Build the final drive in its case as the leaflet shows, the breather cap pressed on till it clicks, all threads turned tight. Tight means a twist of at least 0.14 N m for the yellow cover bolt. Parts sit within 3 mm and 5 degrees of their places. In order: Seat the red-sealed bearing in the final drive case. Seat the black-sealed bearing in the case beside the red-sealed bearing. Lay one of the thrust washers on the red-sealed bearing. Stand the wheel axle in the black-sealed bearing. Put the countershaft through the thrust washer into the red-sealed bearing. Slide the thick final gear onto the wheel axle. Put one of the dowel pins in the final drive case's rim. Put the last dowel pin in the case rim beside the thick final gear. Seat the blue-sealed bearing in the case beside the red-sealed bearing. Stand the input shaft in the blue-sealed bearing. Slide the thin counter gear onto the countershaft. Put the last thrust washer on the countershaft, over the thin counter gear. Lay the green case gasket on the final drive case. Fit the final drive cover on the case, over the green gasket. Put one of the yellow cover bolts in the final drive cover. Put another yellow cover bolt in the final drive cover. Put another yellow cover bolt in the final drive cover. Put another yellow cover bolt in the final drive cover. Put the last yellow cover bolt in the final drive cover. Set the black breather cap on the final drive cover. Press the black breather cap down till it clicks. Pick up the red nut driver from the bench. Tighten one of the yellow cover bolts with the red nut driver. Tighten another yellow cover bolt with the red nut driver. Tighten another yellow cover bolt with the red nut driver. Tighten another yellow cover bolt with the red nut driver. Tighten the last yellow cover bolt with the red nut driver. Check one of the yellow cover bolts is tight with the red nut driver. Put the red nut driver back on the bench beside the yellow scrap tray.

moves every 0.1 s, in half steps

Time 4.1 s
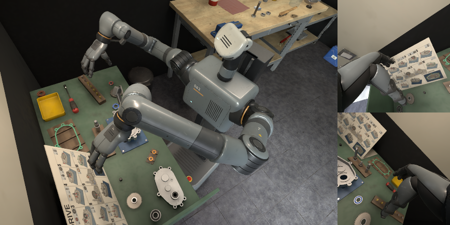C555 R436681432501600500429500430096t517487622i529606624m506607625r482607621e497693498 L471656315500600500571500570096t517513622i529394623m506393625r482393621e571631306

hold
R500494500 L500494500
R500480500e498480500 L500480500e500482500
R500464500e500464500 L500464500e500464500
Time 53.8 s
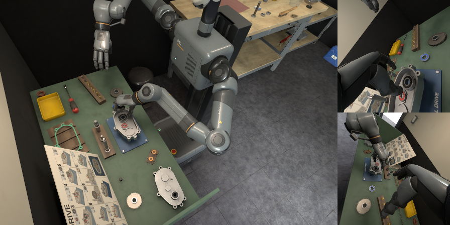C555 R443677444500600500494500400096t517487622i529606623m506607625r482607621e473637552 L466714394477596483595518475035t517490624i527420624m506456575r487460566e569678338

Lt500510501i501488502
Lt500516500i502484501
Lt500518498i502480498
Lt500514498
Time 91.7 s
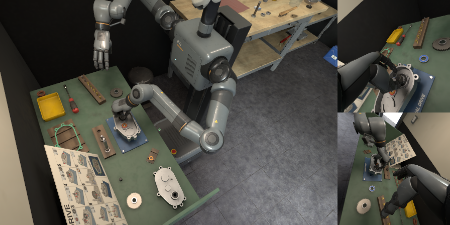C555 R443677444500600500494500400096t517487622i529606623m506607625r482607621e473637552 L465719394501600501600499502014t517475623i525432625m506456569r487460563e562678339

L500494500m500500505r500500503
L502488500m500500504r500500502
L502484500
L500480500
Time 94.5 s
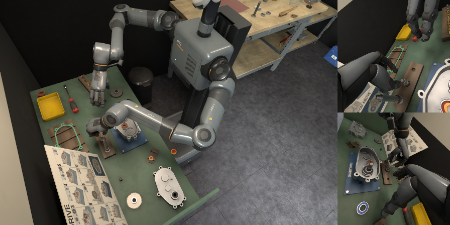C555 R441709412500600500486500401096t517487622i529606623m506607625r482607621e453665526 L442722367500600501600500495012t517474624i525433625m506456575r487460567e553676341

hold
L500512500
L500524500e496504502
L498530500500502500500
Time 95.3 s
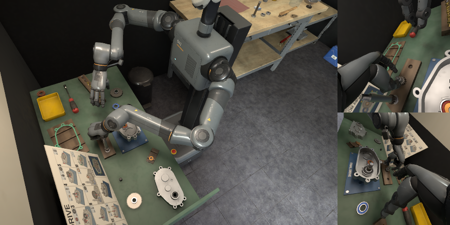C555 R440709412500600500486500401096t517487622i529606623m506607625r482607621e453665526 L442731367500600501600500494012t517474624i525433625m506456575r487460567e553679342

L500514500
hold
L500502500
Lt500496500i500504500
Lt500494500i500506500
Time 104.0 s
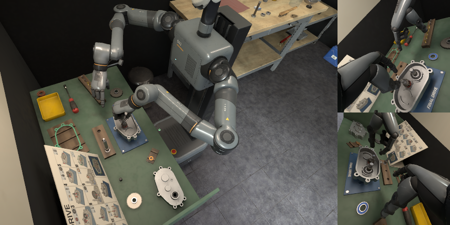C555 R440709412500600500486500401071t517487622i529605624m506545581r487540578e453665526 L469707382497600498600503501012t517474624i525433625m506457575r487460567e572668335

Rm500499494r500499492
Rm500500498r500500495
R502504504500502500500t500505502i499490502r500501495 L502500494
R503510514500504500500t500511502i499484500 L505500484500504500500
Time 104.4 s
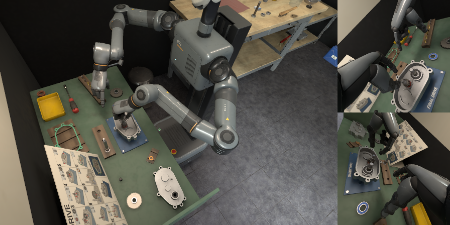C555 R441710412500600500485500401069t517488622i529603624m506544575r487540568e453666526 L469707382497600498600503501012t517474624i525433625m506457575r487460567e572668335

R504518526500504500500i499485498 L510502471500510500500
R505524536500506500500t500511500i499488492 L515502455500516498500
R506534549500510500500t500510496i499489486e521490544 L521504439500518498500
R509544561500510500500t500510491i499489487 L524504426502520498500
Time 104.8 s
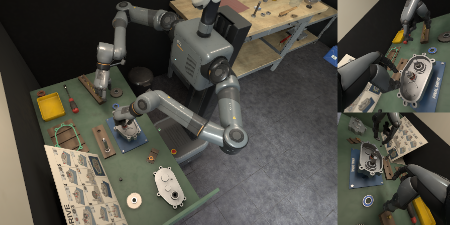C555 R441715420500600500480500402044t517502623i527582617m506544575r487540566e456665534 L472708372498600499600502491012t517474624i525433625m506457575r487460567e580664335

R511550569502510498500t500512485i499492492 L526504420502520498500
R510554575502512498500t500511487 L526504418500518498500
R510554575500512500500t500506497i500498499 L524504424500518498500
R511552571500512500500t500508500i499490497m500500498r500500498 L521504437500518498500
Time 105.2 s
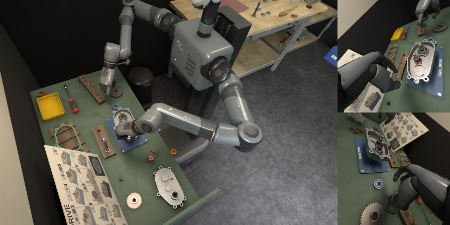C555 R444726436500600500471500404027t517516609i527575609m506544575r487540566e465662547 L478709355499600500597501476012t517474624i525433625m506457575r487460567e590657335

R509546563500510500500t500502498i500499500m500500499r500500501 L516504453500516498500
R508538553502508500500t500500497r500500501 L511502465500512498500
R507528539502508500500t500498497m500500501 L506500478500508498500
R504520528500506500500t500500499
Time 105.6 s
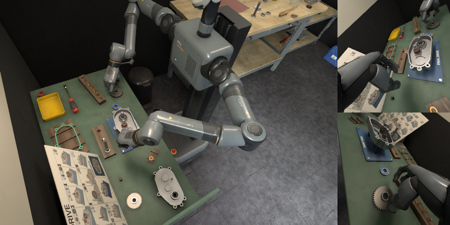C555 R445735448500600500465500406025t517518608i526573609m506544574r487540567e471658554 L480709347500600500594500467012t517474624i525433625m506457575r487460567e591656335

R503514516i500501500 L500500498500500500500
R502506506
hold
hold
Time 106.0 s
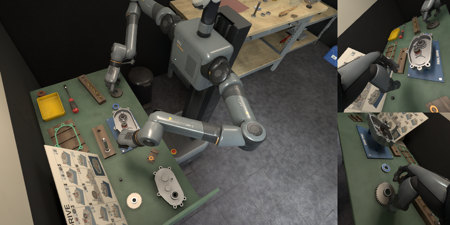C555 R446737450500600500464500407024t517519608i526574609m506544575r487540567e472657555 L480709347500600500594500467012t517474624i525433625m506457575r487460567e591656336

R498512500
R498524502
R498530502
R496532500
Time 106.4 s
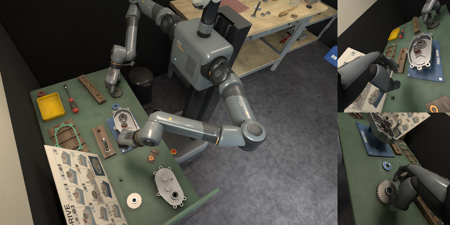C555 R445741450500600500464500407024t517519608i526574609m506544575r487540567e472660555 L480709347500600500594500467012t517474624i525433625m506457575r487460567e591656336

R498528500
R500522500
R500516500
R500514500
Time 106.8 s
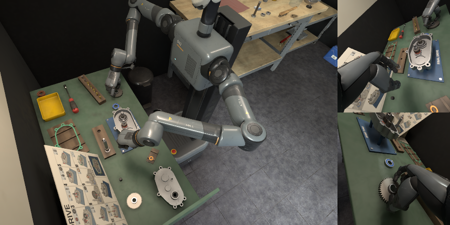C555 R445746450500600500464500407024t517519608i526574609m506544575r487540567e472665554 L480709347500600500594500467012t517474624i525433625m506457575r487460567e591656336

hold
hold
Rt500503500i500498500
Rt500505500i500496500
hold
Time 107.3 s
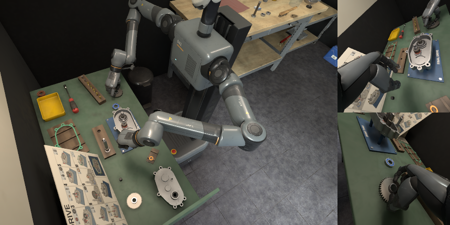C555 R445747450500600500464500407020t517522607i526571608m506544575r487540567e472665554 L480709347500600500594500467012t517474624i525433625m506457575r487460567e591656336

Ri500496500
Ri500496501
Ri500496501
R500504500t500502501i500496501
Rt500503500i500495500
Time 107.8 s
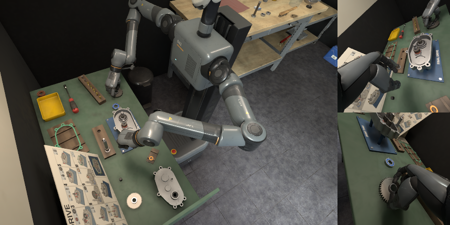C555 R445747450500600500464500407015t517524607i526566609m506544575r487540567e472665554 L480709347500600500594500467012t517474624i525433625m506457575r487460567e591656335

Ri500495500
Rt500499500i500495500
Rt500502499i500497499m500500499r500500499
R500504502502502498500t501507498i500494497m500500497r500500497
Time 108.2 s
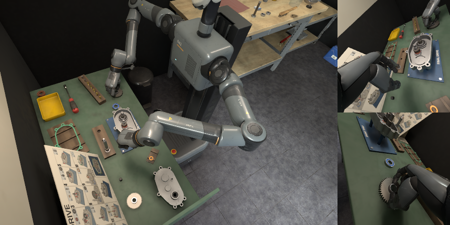C555 R445747450500600500464500407013t517524607i525563609m506544575r487540567e472665554 L480709347500600500594500467012t517474624i525433625m506457575r487460567e591656336

Rt501511497i499492496
R500496502500500500500m500500497r500500497
R500488502t501511497i499490496m500500497r500500497
R500476500i499489495m500500497r500500497
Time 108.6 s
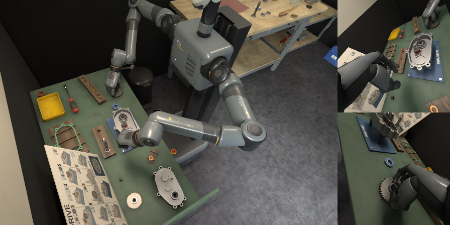C555 R445746450500600500463501407010t517527607i525564609m506544571r487541563e472665555 L480709347500600500594500467012t517474624i525433625m506457575r487460567e591656336

R500466498i499488494m500500497r500500497
R502460498
R502460500m500500497r500500497
R500476500
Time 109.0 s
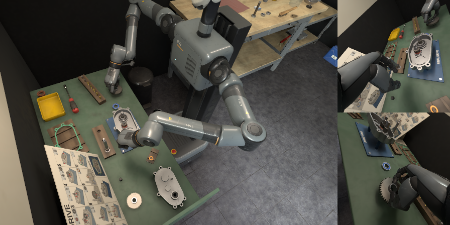C555 R445739450500600500463500407010t516527608i525563609m506544568r487541560e472659555 L480709347500600500594500467012t517474624i525433625m506457575r487460567e591656335

hold
R500498500m500500497r500501498
hold
R502496500
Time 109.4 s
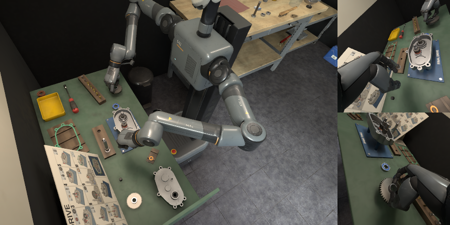C555 R445738450500600500463500407010t516527608i525563609m506544564r487541557e472658555 L480709347500600500594500467012t517474624i525433625m506457575r487460567e591656335

R502486494t503511496m500501499r500502499
R505476486
R508462477
R511448467
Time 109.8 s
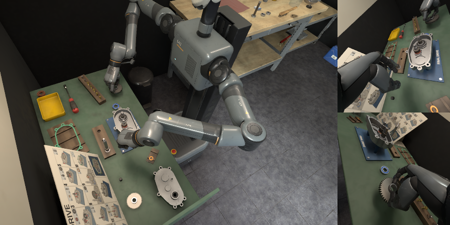C555 R446733447500600500463500407011t517527608i525563609m506545563r486543556e471657554 L480709347500600500594500467012t517474624i525433625m506457575r487460567e591656335

R513434459500498500500
R518424451500498502500
R518416445e470496470
R521418439500498502500
